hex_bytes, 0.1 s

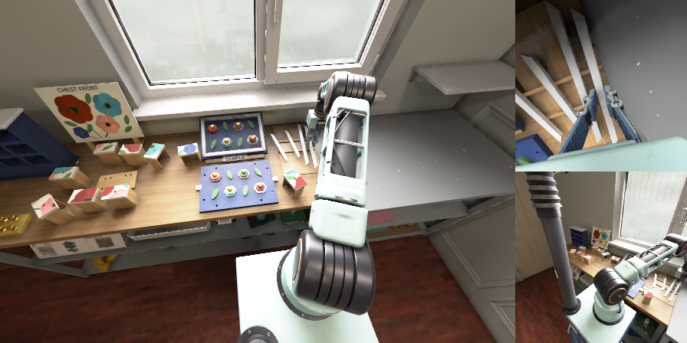R 275 699 688, 0 100 0, 100 0 3, 17. Base. Head -8 54. Camera 740, 0 81 59, 100 0 0

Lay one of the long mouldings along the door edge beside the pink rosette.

8008007BC800800800EDD800800800800800
